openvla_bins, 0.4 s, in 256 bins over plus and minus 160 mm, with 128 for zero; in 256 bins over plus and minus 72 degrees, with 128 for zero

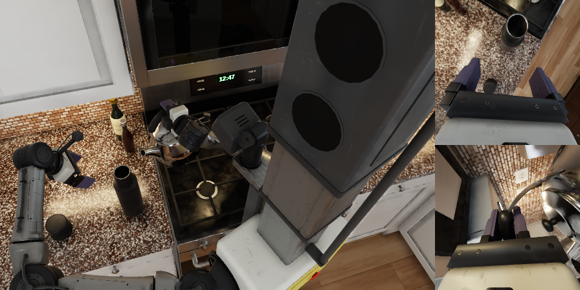R -170 -126 1174, -55 -57 61, -3 75 67, 24. L -420 80 1083, 40 27 88, 58 66 -47, 94. Camera 1271, 4 -60 -80

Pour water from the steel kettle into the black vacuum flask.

177 104 166 120 119 127 0 97 131 127 124 130 140 255
